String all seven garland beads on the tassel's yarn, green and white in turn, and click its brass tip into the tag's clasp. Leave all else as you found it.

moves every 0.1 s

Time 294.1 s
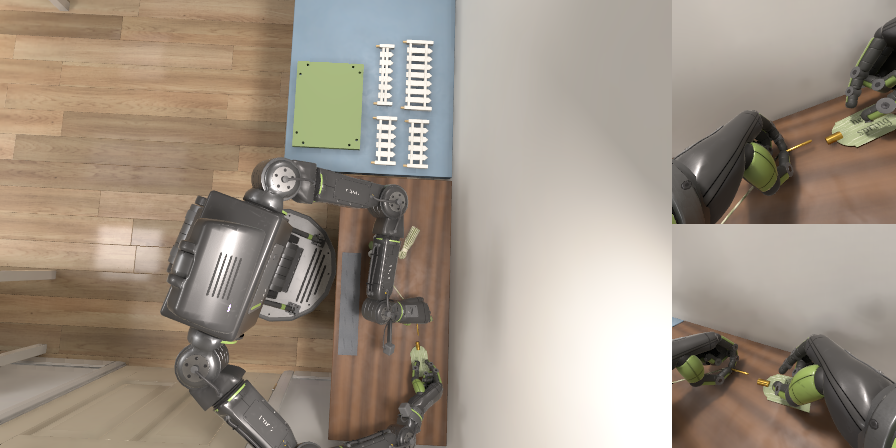C584 R565805175494571571599496512005t515533624i516561625m506543574r490540566l478539560e481732138 L564812204520595476402517488000t518462605i519449607m507455563r490457556l478458550e535764291

L501507489
R499499502
L500499500
hold
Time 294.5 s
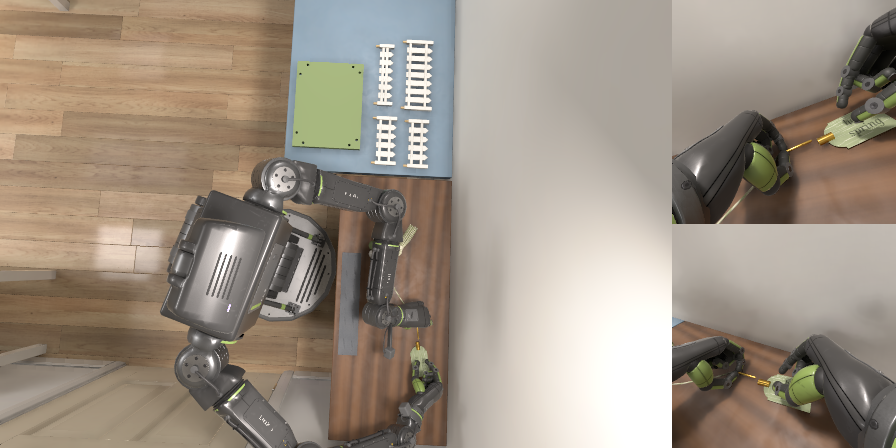C584 R565805175494571571599496512005t515533624i516561625m506543574r490540566l478539560e481732138 L564814201520595476402517488000t518462605i519449607m507455563r490457556l478458550e534765288

hold
hold
hold
hold
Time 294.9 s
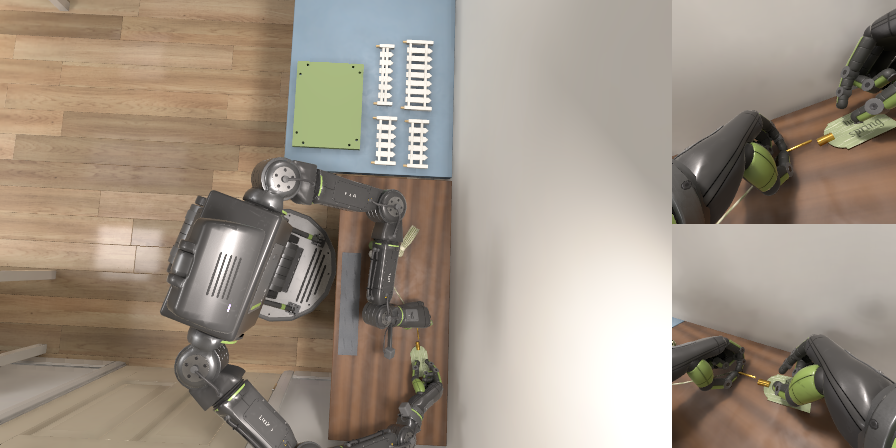C584 R565805175494571571599496512005t515533624i516561625m506543574r490540566l478539560e481732138 L564814201520595476402517488000t518462605i519449607m507455563r490457556l478458550e534765288

R500498502 L500499503
hold
hold
hold
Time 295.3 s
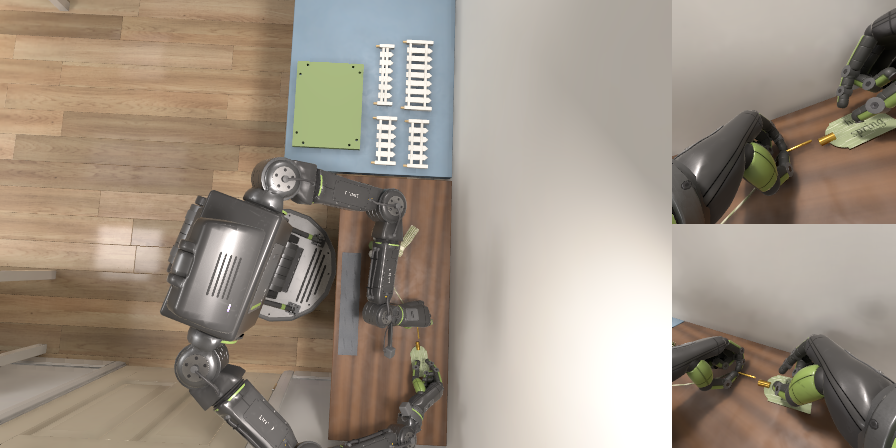C584 R565805176494571571599496512005t515533624i516561625m506543574r490540566l478539560e481731138 L564814202520595475402517488000t518462605i519449607m507455563r490457556l478458550e534765288

hold
R499505505t500505500i500496500 L498500500500499500500t502490495i502509494l500500501
R499510509e500514502 L496502500500498500500t503484491i503514490r500500501
R498512511t500505500i500496500 L496503499500498500500t503483489i504516488
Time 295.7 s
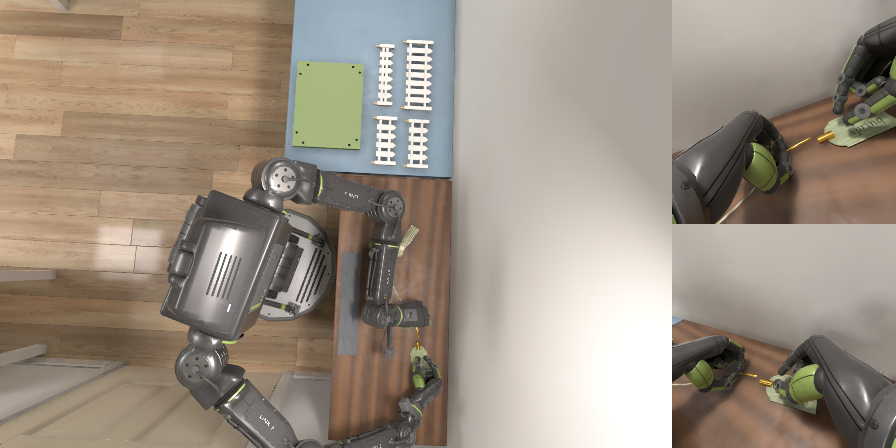C584 R565808178494571571599496512000t515537625i516558625m506543574r490540566l478539560e481734138 L563815202520595476402517487000t518461606i519449607m507455563r490457556l478458551e533766287

R498512509t500505500i500496500 L496502499500498499500t503482489r500499500
R498509508t500505500i501496500 Li504516488
R499506505t500505500i501495500
R499503503t500502499i500497500
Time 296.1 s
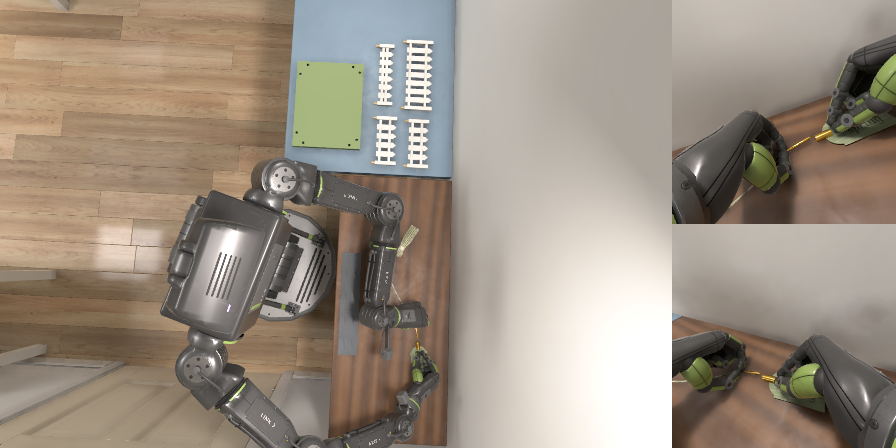C584 R565812180494571571599496512000t515541625i517554626m506543574r490540566l478539560e481738139 L563815201521595476403518485000t518461606i519449607m507455563r490457556l478458551e533767286

Rt501511496i501490496m500500499r500500499l501500499
Rt501515495i502486495m500500497r500500497l501500497
Rt501506499i501496499
Rt501504499m500500497r500500497l501500497
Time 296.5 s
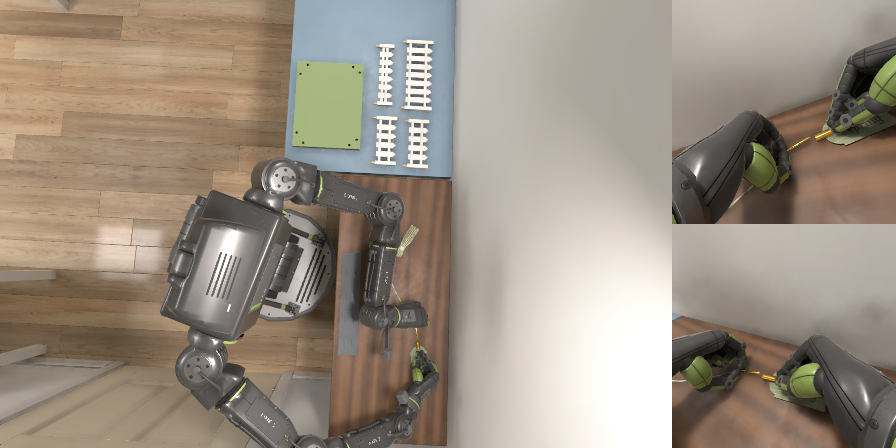C584 R565812180494571571599496512000t515543625i516554626m506543571r491540563l479539557e481738139 L563815201521595476403518485000t518461606i519449607m507455563r490457556l478458551e533767286

R499501501m500500497r500500497l500500498
R499502501m500500497l500501498
R499502501t500504498m500501498r499501498
Rt501516493i503484493r499501499
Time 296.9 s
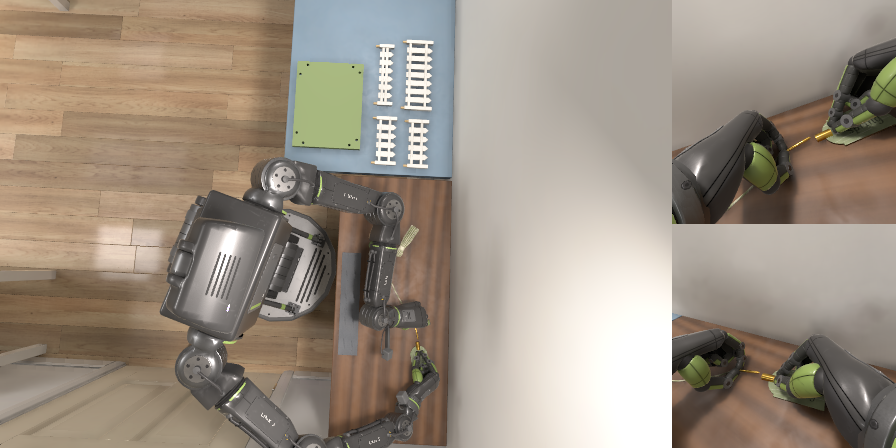C584 R565813180494570571599496512000t517542624i517553626m506544568r490541560l479540555e481738140 L563815201521595476403518485000t518461606i519449607m507455563r490457556l478458551e533767286

Rt502528486i505472485m500500499l500500499
Rt503530484i505471483m500500497r500501497l500501498
Rt501521489i502480489
R499503501t500512494i502488495m500500497l500501498 L500499500502500501500
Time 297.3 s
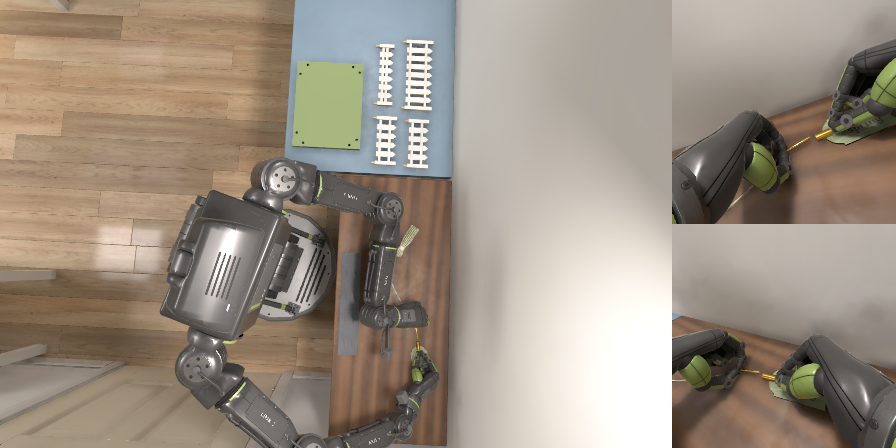C584 R565813180494570571599496512000t516544623i516552625m506544565r490541558l478541553e481739140 L563815201521595477403518485000t518461606i519449607m507455563r490457556l478458551e533767286

Rt499503498i501497499m500500497r500501497l500501498 L500499499505501501500
R499504501t499500499i501500500r500501498 L499498498507501501500
Rm500501500r500501500l501500500 L499499498508501501500
R499504502t499512494i502487494m500500503r500500503l501499502 L500499500506501501500
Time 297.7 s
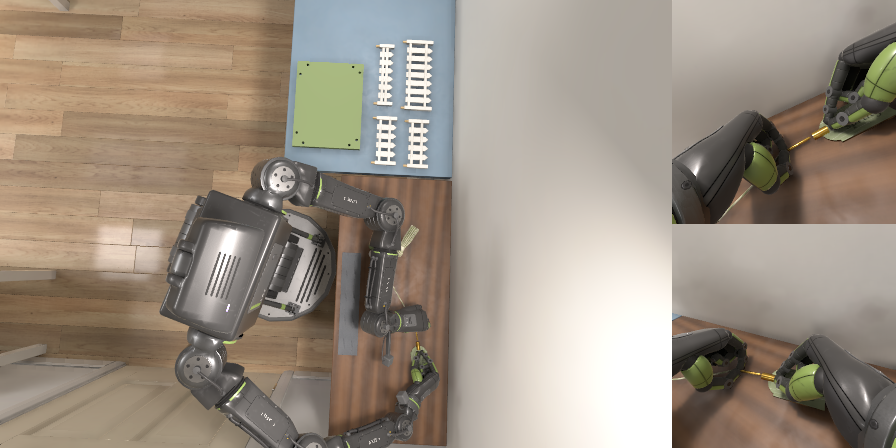C584 R565813180494570571599496512000t517542623i518554626m506545563r490542557l478542552e482739140 L562815201519597487402517489000t518461606i519449607m507455563r490457556l478458551e533765282

Rt501525487i505475486
R498504502t502531483i506469481m500500501r499500500l500499500
Rt502530484i506469482m500501498l500500499 L500499501
R498505500t503530484r500501498
Rt498497502i500500501m500499509r501498508l501498507
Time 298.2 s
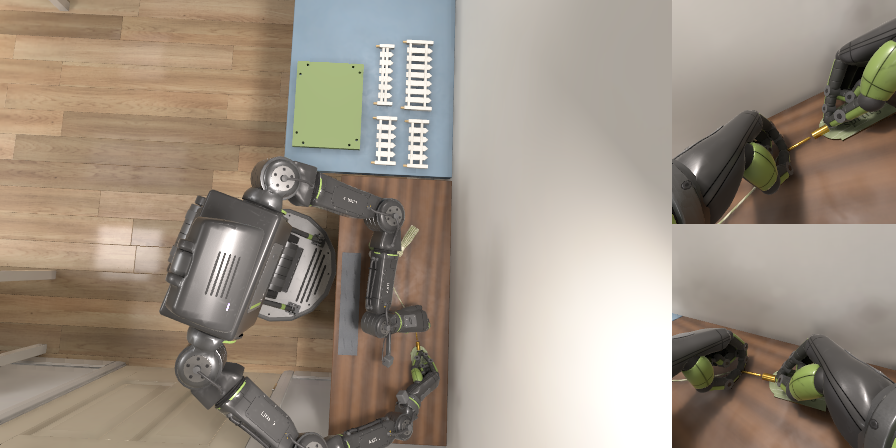C584 R565813180494570571599496512000t516545622i517553625m507545564r490542557l478541552e482739140 L562815201518597487402517489000t518461606i519449607m507455563r490457556l478458551e533765281

Rt500504498i502492497m500498509r500498508l501498507
Rt501518491i504479489m500499504r500499503l500500503
Rt501520490i504477488m500500497r500500497l500501498
Rt500520491r500500497
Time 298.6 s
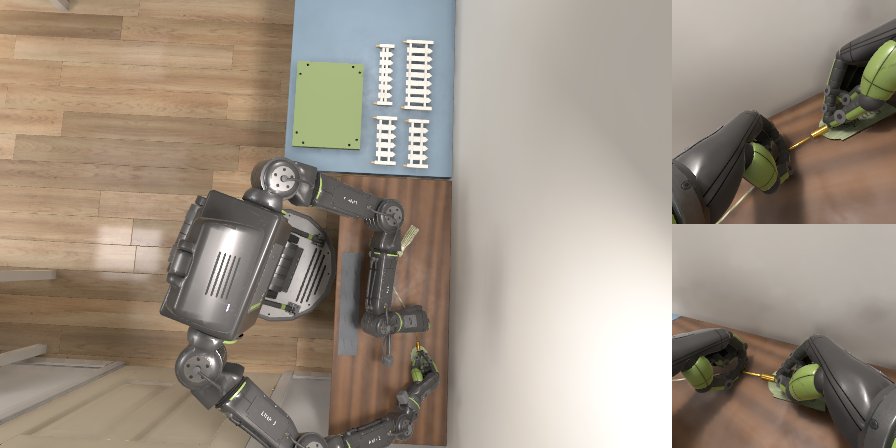C584 R565813180495570571599496512000t517544622i517553625m507543570r490541562l479540557e482740140 L562815201518598488402517489000t518461606i519449607m507455563r490457556l478458551e533765281

Rt501521491i504476488m500500497r500500497l501501498
Rt498499502i500498500m500500505r500500505l500499504 L499498500501500500500
Rt499502500i501494498r500500505l500499504 L500498499502500500500
R498506501t500515493i503480491m500500502r500500502l500500501 L501499497
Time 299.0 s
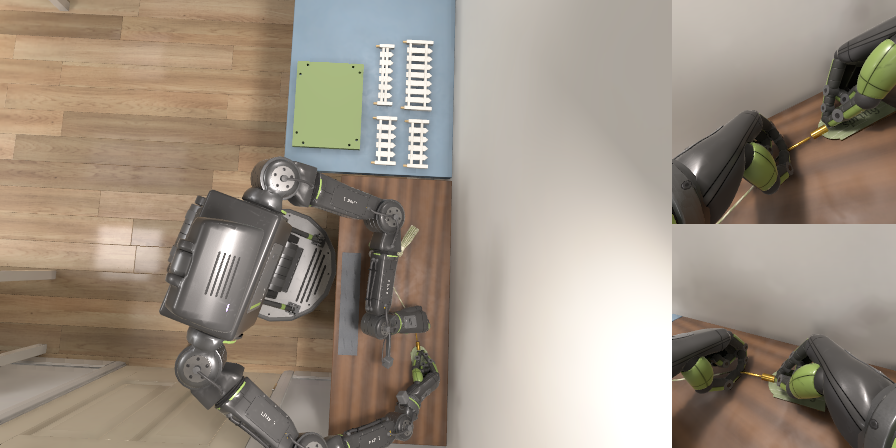C584 R565813180495570571599496512000t517545623i517555626m507543572r490540565l479539559e482739140 L562815200518598489402517489000t518461606i519449607m507455563r490457556l478458551e533764280

Rt502527485i506467482m500500497r500500497l501500497 L500499496
Rt502530483i506465480l501500497 L500498496
Rt502529484i506466480m500500497r500500497l501501498 L501499497
Rm500500497r500500497l500501498 L500499498
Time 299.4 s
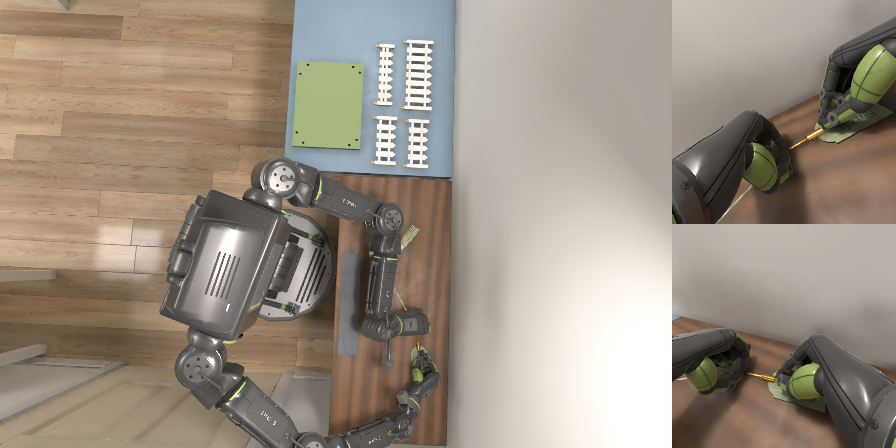C584 R565813180495570571599496512000t517545623i517553626m507543569r490540562l479540556e482740140 L563815199518598489402517489000t518461606i519449607m507455563r490457556l478458551e532764278

Rm500500497l500500498
Rm500500497r500500497l500500498
Rm500500497l500501498
Rr500501498l500501498
Rm500501498l500501498 L500499498
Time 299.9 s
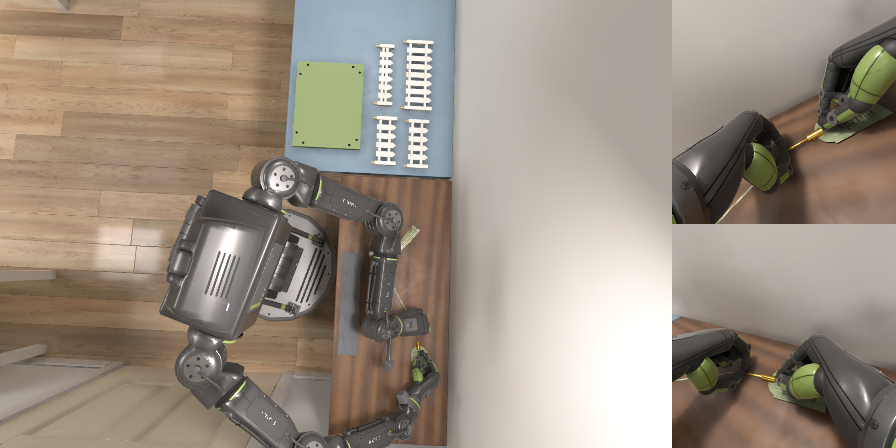C584 R565813180495570571599496512000t517545623i517553626m507543565r490540558l479541552e482740140 L563815199518598489402517489000t518461606i519449607m507455563r490457556l478458551e532764278

Rr500501499 L500499496
Rm500501499r499501499l500501499 L500499494
Rm500501499r499501499 L500499495
Rr499501499 L500499496
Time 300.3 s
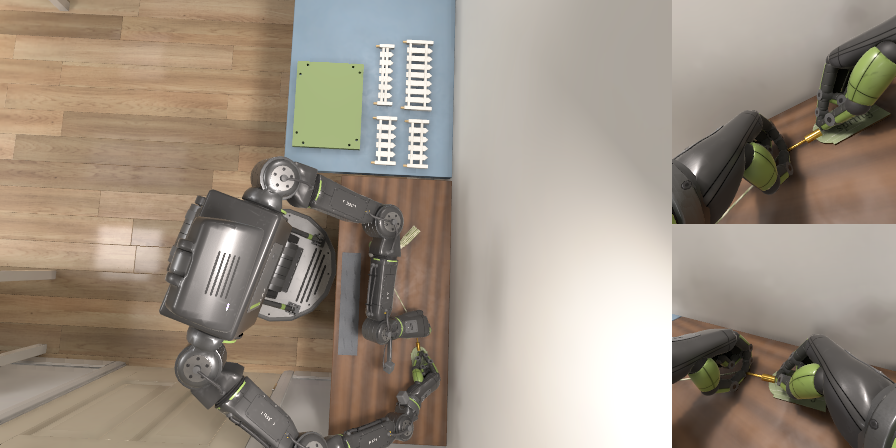C584 R565813180495570571599496511000t517545623i517553626m507545563r490542557l478542551e482740140 L563815198518598490402517489000t518461606i519449607m507455563r490457556l478458551e532764277

Rr500502499
hold
hold
L499498496
L499498495
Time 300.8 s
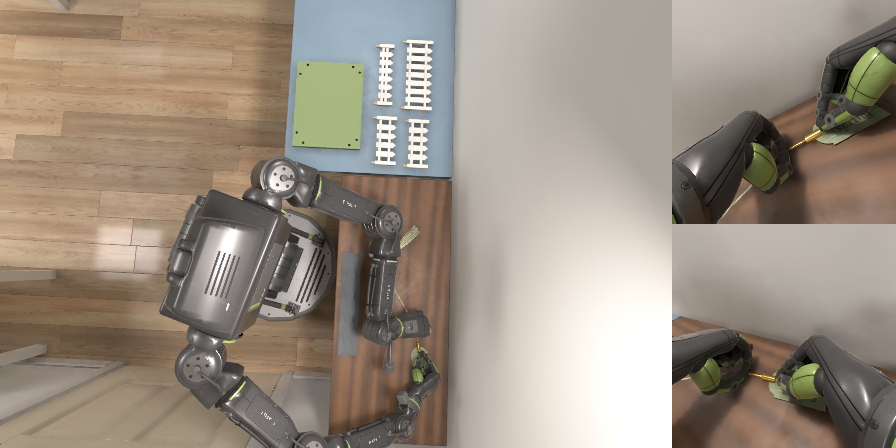C584 R565813180495570571599496511000t517545623i517553626m507545563r490543556l478542551e482740140 L563815197518598490402517489000t518461606i519449607m507455563r490457556l478458551e532764277

L500498494
L500499493t503482488i504516489
L500499493
L499498492
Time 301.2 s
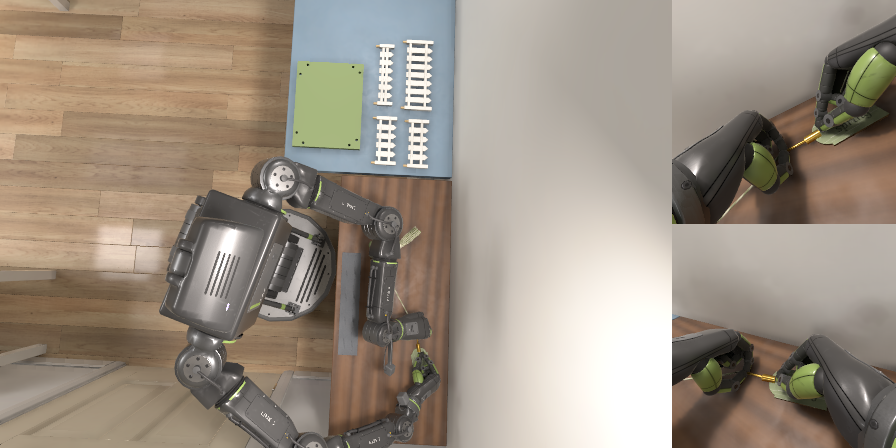C584 R565813179495570571599496511000t516546623i517553626m507545563r490543556l478542551e482740140 L563815196518598489402517489000t517461606i519449608m507455563r490457556l478458551e531764275

L499498493
L499498493
L499498493
hold
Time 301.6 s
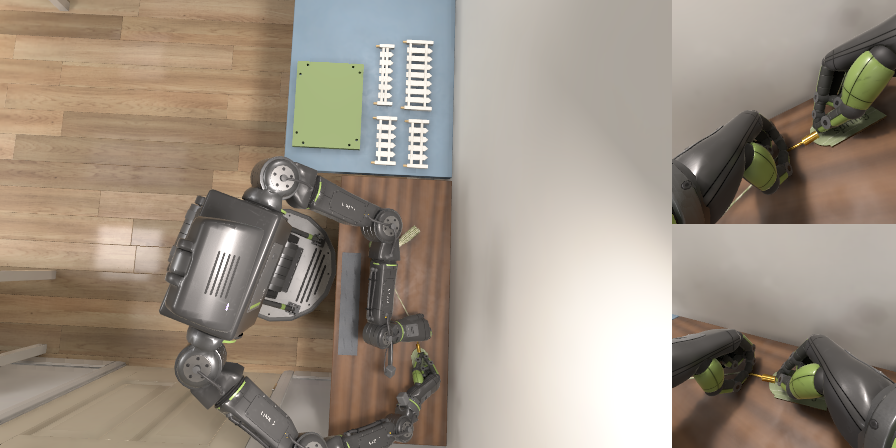C584 R565813179495571571599496511000t516546623i516553626m507545563r490543556l478542551e482739140 L563815195518598490402517489000t517461606i519449608m507455563r490457556l478458551e531764274

L499498494
hold
hold
L498498497e502496498
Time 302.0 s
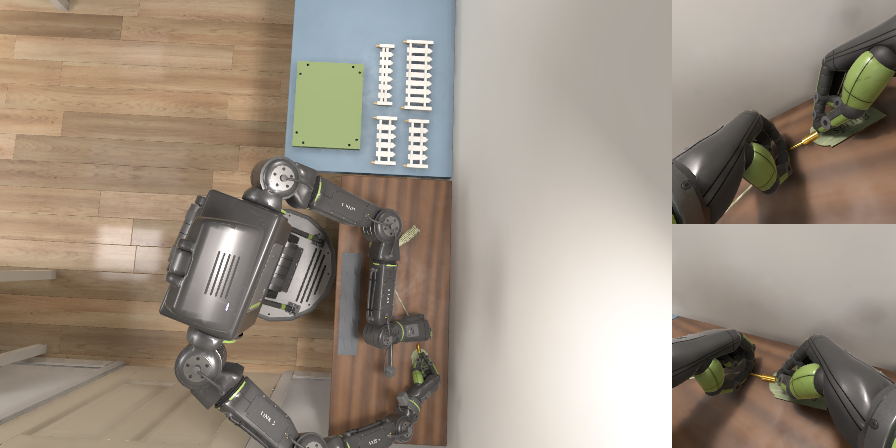C584 R565813179495571571599496511000t516546623i516553626m507545563r490543556l478542551e482739140 L564815195518598490402517489000t517461606i519449608m507455563r490457556l478458551e531764274

L498498500
L498498503500501500500
R496506507 L498498504
L498499504
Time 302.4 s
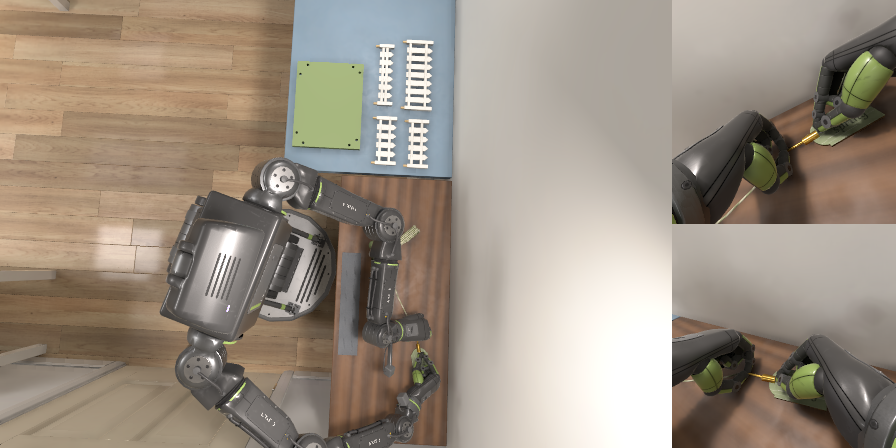C584 R565813179495570571599496511000t516546623i517553626m507545563r490543556l478542551e481739140 L563815195518598489402517490000t517460606i519449608m507455563r490457556l478458551e532763275

hold
hold
hold
R497496503t503528485i507467481 Lt503486490i503513491
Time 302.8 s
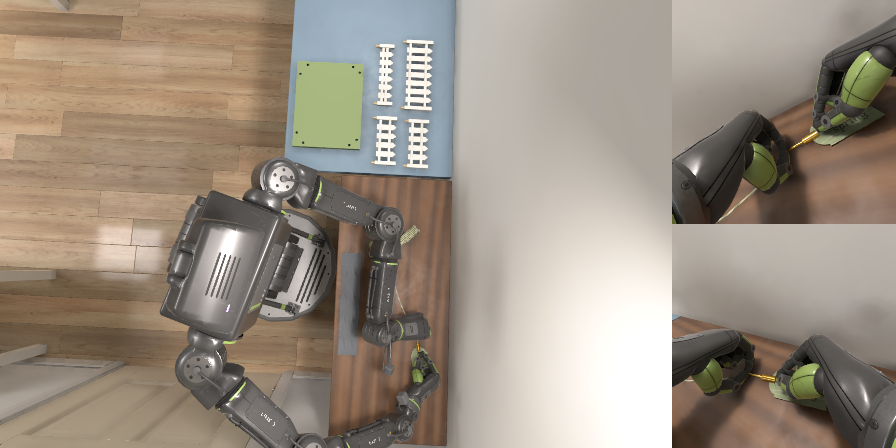C584 R565813180495570571599496511000t516546623i517553626m507545563r490543556l478542551e482739140 L563815196518598490402517490000t517460606i519449608m507455563r490457556l478458551e532763276

R497485502t502517491i505477488m500500502r500499502l500499501 Lt501495497i501505497
R500472501t500496499i501499497m500499503r500499504l501498505 Lt500501500i500499500
R499465499t499480502i498515500m500499509r500496507l501497506 Lt500503500i500497500
R499458501t499480502i499516500m500499505r500498507l501498506 Lt500506500i499495500
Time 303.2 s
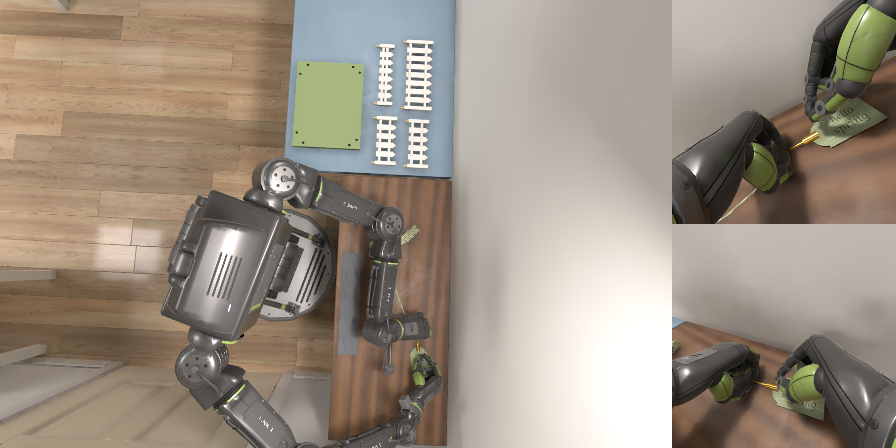C584 R565803180494571571599496512000t516539623i516556624m507544567r490541560l479540555e480731137 L563815196518598489402517490000t517462606i519448608m507455563r490457556l478458551e532763276

R499454503t499485502r500499505 L500497502t499517500i497481499m500501505r500502503l501502503
R499458504m500500502r500501503 L500491503t500512500m500500506r500501503l500501503
R499467504r500500502l500500501 L499484503i499489500m500502508r500502506l500501504
R500482503l500500501 L498478504m500500506r500501503
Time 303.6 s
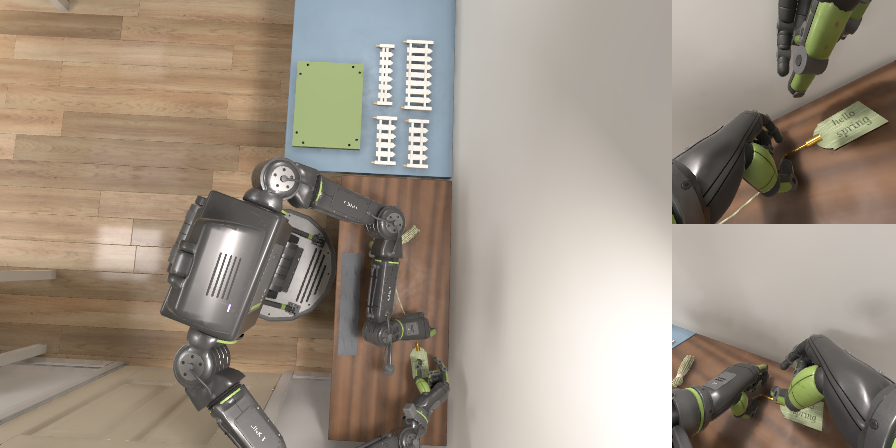C584 R565786180494571570599496512017t515525625i515569625m507544572r490540566l479539559e477718135 L563812197518598489402517490017t517475606i517430607m507456569r490458560l478459554e533762277

R500494501m499500502 L497474504m500500504r500500502
R499499501 L494470505m500500502r500500502l501500502
Rm500500502 L490467507e507486504
L487464508m500500501r500500502e508484503
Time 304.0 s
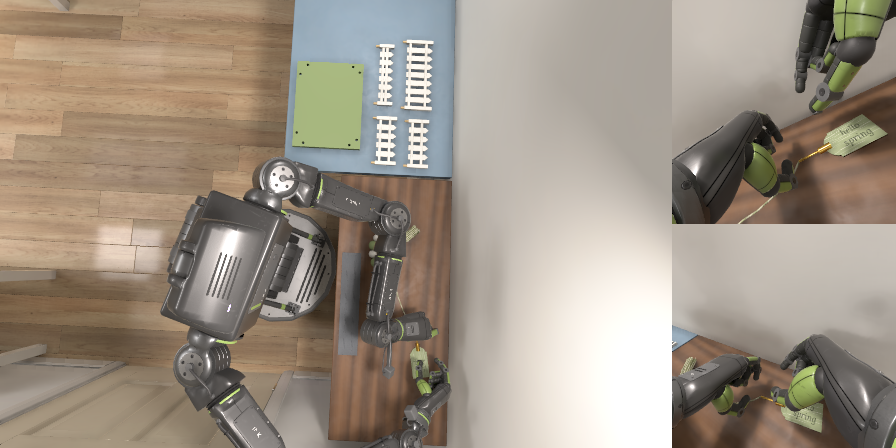C584 R565784180494571571599497512017t515524625i516570625m506543573r490540566l479539559e477717135 L560799198518598489402517490017t517475606i517430608m507457573r490459563l478460557e536758278

Rm500500501 L486464508r500500502l500500501
L488469507l500500501
L491476506
L494488504r500501501
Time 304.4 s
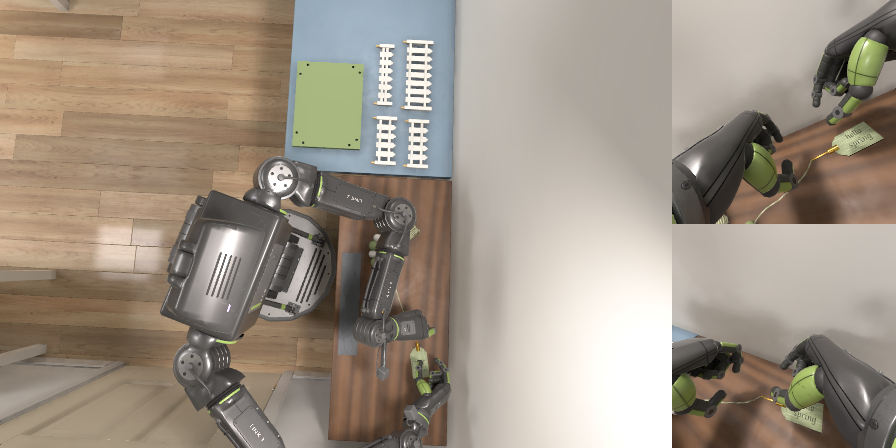C584 R565784180494571571599496512017t515524625i516570625m506543574r490540566l479539559e477717135 L555786201518598489402517490017t517475606i517430608m507456574r490459565l478460558e538753279

Ll501501501
hold
L500499501
hold
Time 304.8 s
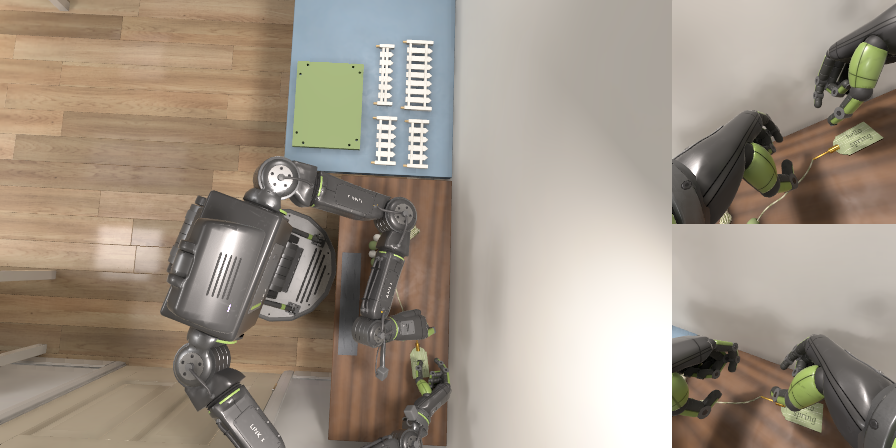C584 R565785180494571571599496512017t515524625i516570625m506543574r490540566l479539559e477717135 L555785202518598490402517490017t517475606i517430608m507456574r490460566l479461559e538753279

hold
hold
hold
hold
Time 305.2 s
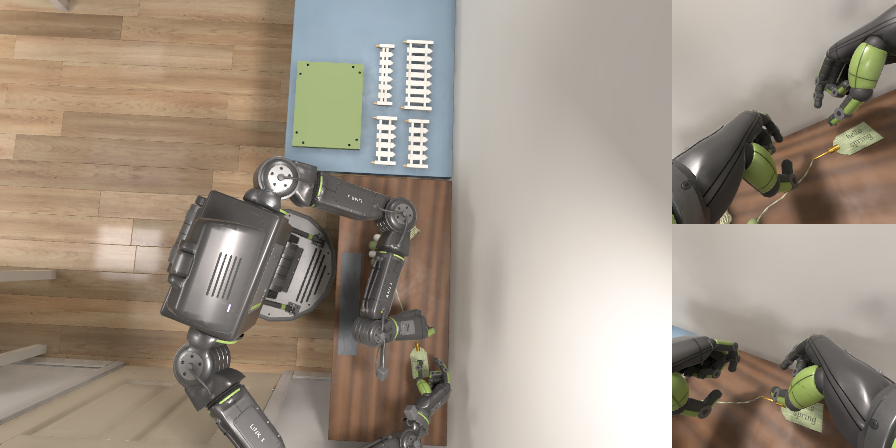C584 R565784180494571571599496512017t515524625i516570625m506543574r490540566l479539559e477717135 L555785202518598490402517490017t517475606i517430608m507456574r490460566l479461559e538753279

done
